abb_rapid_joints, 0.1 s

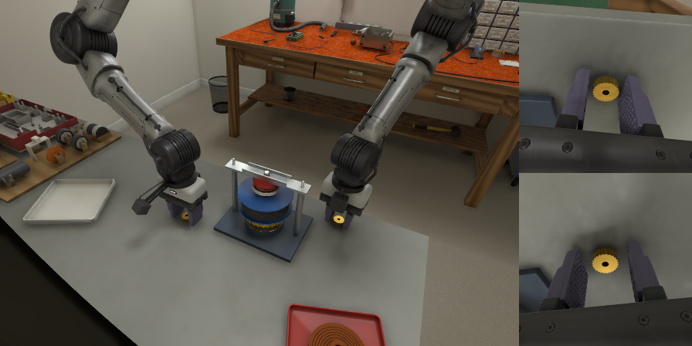R joints 30 34 -103 104 25 -67 -101, 208 -127 21, 0 0 -100, 21 -98 0, 44. L joints -59 -8 -7 111 -13 -53 11, -19 148 20, 0 0 -100, -11 99 0, 32. Torso joints 754. Base. Camera 494 321 531, -62 -50 -61, -64 77 2
T_ROB_R: MoveAbsJ [30.4,33.7,-102.6,104.0,24.9,-67.3,-101.1], vmax, fine, tool0;
T_ROB_R: g_MoveTo 43.6;
T_ROB_L: MoveAbsJ [-58.6,-8.2,-7.4,110.5,-13.4,-52.8,11.4], vmax, fine, tool0;
T_ROB_L: g_MoveTo 32.4;
Set_torso [754.4];
Set_base [0.0,0.0,0.0];

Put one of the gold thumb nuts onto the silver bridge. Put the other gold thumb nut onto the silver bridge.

T_ROB_R: g_MoveTo 4.5;
T_ROB_L: g_MoveTo 0.0;
Set_base [-0.1,-0.1,0.0];
